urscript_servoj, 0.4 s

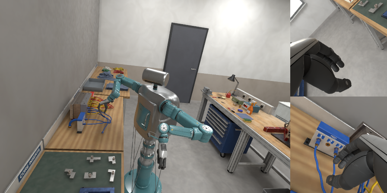R joints 109 76 -123 141 40 -81 112, 387 -327 202, 8 9 -99, 80 -59 1, 28, tips 15 25 125, 21 69 125, 4 68 125. L joints 113 110 -111 140 48 -100 97, 275 505 237, -1 0 -100, -34 -94 1, 29, tips 15 -25 125, 21 -68 125, 4 -69 125. Torso joints 405. Base. Camera 848 1119 989, -50 -78 -36, -86 49 14
servoj([1.9055, 1.3188, -2.1445, 2.4560, 0.6971, -1.4126, 1.9568]) # right
rq_move(181) # right
set_thumb([0.015, 0.025, 0.125]) # right
set_index([0.021, 0.069, 0.125]) # right
set_middle([0.004, 0.068, 0.125]) # right
servoj([1.9750, 1.9164, -1.9385, 2.4448, 0.8290, -1.7384, 1.6926]) # left
rq_move(179) # left
set_thumb([0.015, -0.025, 0.125]) # left
set_index([0.021, -0.068, 0.125]) # left
set_middle([0.004, -0.069, 0.125]) # left
set_torso([0.405])
set_base([0.000, 0.000, 0.0000])

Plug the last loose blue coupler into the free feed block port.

servoj([1.8310, 1.1885, -2.1172, 2.4578, 0.6352, -1.3426, 1.9942]) # right
rq_move(182) # right
set_middle([0.004, 0.069, 0.125]) # right
servoj([1.9752, 1.9174, -1.9382, 2.4450, 0.8298, -1.7377, 1.6921]) # left
set_thumb([0.015, -0.024, 0.125]) # left
set_base([0.000, 0.000, -0.0001])
